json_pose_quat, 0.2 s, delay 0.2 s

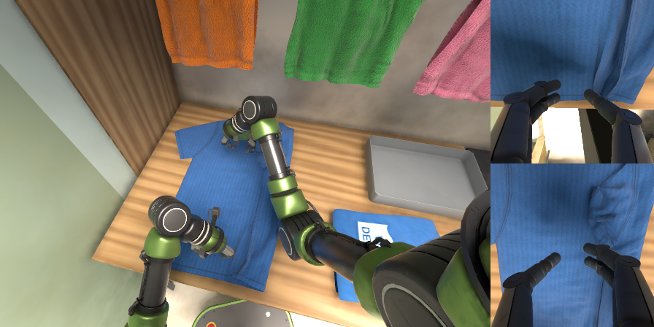R 638 -106 112, 17 -10 -98, -27 -96 5, 34, tips 0 -26 146, 12 25 147, -12 26 147. L 305 32 78, 1 -3 -100, -46 -89 2, 35, tips 0 26 145, 12 -25 147, -12 -25 147. Base. Head -12 54. Camera 105 -16 772, 57 -12 -81, -20 -98 0
{"right": {"position": [0.638, -0.106, 0.112], "rotation": [0.039, 0.986, -0.133, 0.093], "gripper": 0.034, "thumb": [0.000, -0.026, 0.146], "index": [0.012, 0.025, 0.147], "middle": [-0.012, 0.026, 0.147]}, "left": {"position": [0.305, 0.032, 0.078], "rotation": [0.013, 0.972, -0.236, 0.006], "gripper": 0.035, "thumb": [0.000, 0.026, 0.145], "index": [0.012, -0.025, 0.147], "middle": [-0.012, -0.025, 0.147]}, "base": [0.000, 0.000, 0.000], "head": [-0.202, 0.948]}

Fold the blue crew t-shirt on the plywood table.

{"right": {"position": [0.637, -0.105, 0.113], "gripper": 0.035, "thumb": [0.000, -0.027, 0.146]}, "left": {"position": [0.304, 0.033, 0.078], "rotation": [0.013, 0.972, -0.237, 0.006], "thumb": [0.000, 0.027, 0.145], "index": [0.012, -0.026, 0.147]}, "base": [0.056, 0.083, 0.084], "head": [-0.200, 0.951]}
